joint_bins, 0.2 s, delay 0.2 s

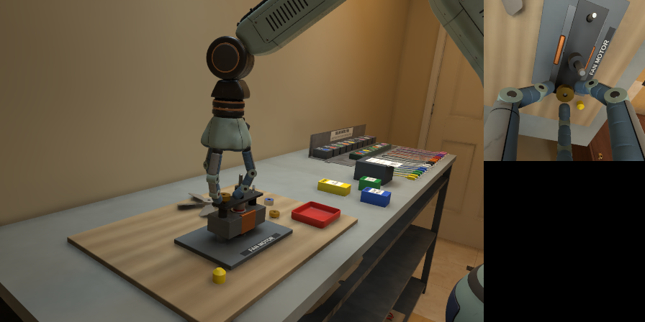R joints -22 26 96 -4 51 -143, 470 193 129, 0 0 -100, -98 22 0, 35, tips 0 -25 146, 22 13 146, -22 13 147. Torso joints 286. Base. Camera 44 697 353, 59 -77 -24, -78 -62 7

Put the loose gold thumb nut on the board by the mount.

128 128 128 128 128 128 16 128 131 128 125 126 128 131 126 128 128 128 128 128
